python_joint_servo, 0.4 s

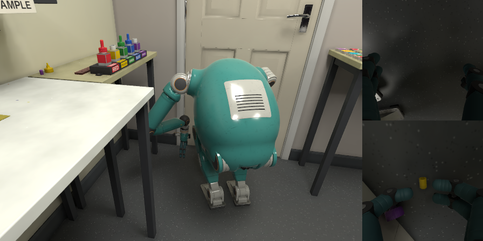R joints 78 15 -67 55 -146 62 109, 451 6 30, 0 0 -100, -72 69 0, 26, tips 0 -22 129, 12 21 130, -12 21 130. L joints 35 45 -38 123 -160 86 37, 311 186 163, 0 -1 -100, 93 -36 1, 126, tips 0 75 145, 12 -74 147, -12 -74 147. Torso joints 26. Base. Camera -936 419 1056, 87 -15 -46, -16 -99 1
right.servo_j([1.357, 0.253, -1.167, 0.957, -2.547, 1.085, 1.901])
right.gripper.move(0.026)
right.move_thumb(0.000, -0.022, 0.129)
right.move_index(0.012, 0.021, 0.130)
right.move_middle(-0.012, 0.021, 0.130)
left.servo_j([0.612, 0.781, -0.667, 2.151, -2.790, 1.497, 0.652])
left.gripper.move(0.126)
left.move_thumb(0.000, 0.075, 0.145)
left.move_index(0.012, -0.074, 0.147)
left.move_middle(-0.012, -0.074, 0.147)
torso.move(0.026)
base.move(0.000, 0.000, 0.000)

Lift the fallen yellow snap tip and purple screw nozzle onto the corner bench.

right.servo_j([1.357, 0.204, -1.170, 0.839, -2.542, 1.017, 1.866])
right.gripper.move(0.027)
right.move_index(0.012, 0.021, 0.131)
